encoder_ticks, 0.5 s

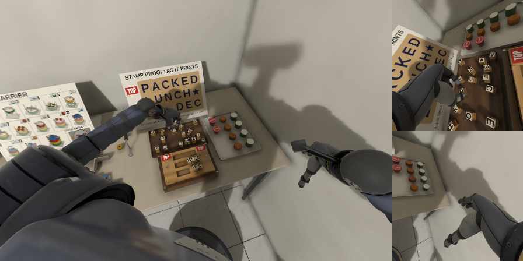R joints 52 45 -59 133 35 -98 69, 458 -146 261, 0 0 -100, 100 0 0, 96, tips 15 -12 123, 21 106 124, 4 106 125, -13 107 122, -28 104 102. L joints 2 49 -9 101 46 -56 3, 500 380 91, -1 0 -100, -98 19 1, 11, tips 15 -28 124, 16 -65 125, 7 -42 73, -10 -40 65, -21 -39 59. Torso joints 785. Base. Head 29 52. Camera 115 37 709, 53 30 -79, 49 -87 0
2638,2558,1381,3556,2450,936,2830,96,15,-12,123,21,106,124,4,106,125,-13,107,122,-28,104,102,2072,2603,1951,3192,2577,1407,2085,11,15,-28,124,16,-65,125,7,-42,73,-10,-40,65,-21,-39,59,785,0,0,2048,2383,2643

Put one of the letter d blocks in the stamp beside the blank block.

2639,2556,1380,3555,2451,935,2829,96,15,-12,123,21,106,124,4,106,125,-13,107,122,-28,104,102,2118,2608,1910,3063,2704,1477,1891,12,15,-28,124,16,-65,125,6,-43,74,-10,-40,66,-21,-39,59,785,0,0,2048,2383,2642
